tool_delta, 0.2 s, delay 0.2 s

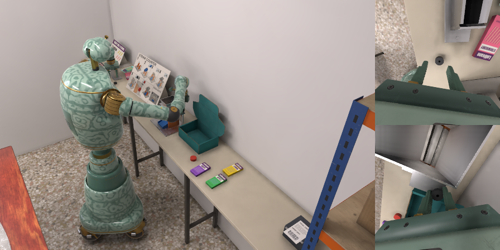R -34 1201 1812, 0 100 0, 34 0 94, 26. L -604 1272 2420, 2 100 0, 95 -1 30, 47. Base. Camera 1344, 0 59 81, 100 0 0

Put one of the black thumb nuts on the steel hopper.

R501499506500500500489 L500500500 B500500500
